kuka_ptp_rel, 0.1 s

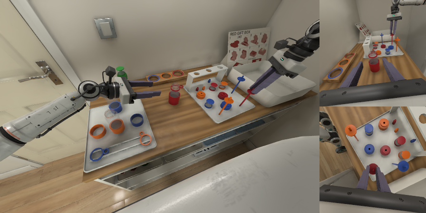R joints 88 90 -78 71 -82 96 -73, 375 -623 995, 11 16 -98, 82 -57 0, 22. L joints 68 24 -76 85 -63 31 -50, 530 -139 1017, 14 -94 -31, -99 -14 0, 70. Torso joints 376. Base. Head -20 49. Camera 143 -27 1342, 62 -23 -75, -34 -94 0

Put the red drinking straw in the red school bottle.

R: PTP_REL {A1 -0.04, A2 0.06, A3 -0.02, A4 0.08, A5 0.02, A6 -0.05, A7 0.01}
R: GRIP(6.6)
L: GRIP(70.8)
